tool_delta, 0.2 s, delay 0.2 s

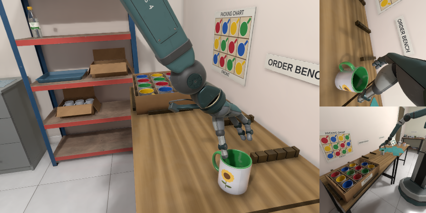R 186 305 420, 27 92 -30, 75 0 66, 92, tips 15 -7 124, 22 100 125, 4 100 125. Base. Camera 442, -2 41 91, 100 5 0

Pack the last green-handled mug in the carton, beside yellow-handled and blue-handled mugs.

R508500516500499499499t500500500i500500500m500501500 B500500500
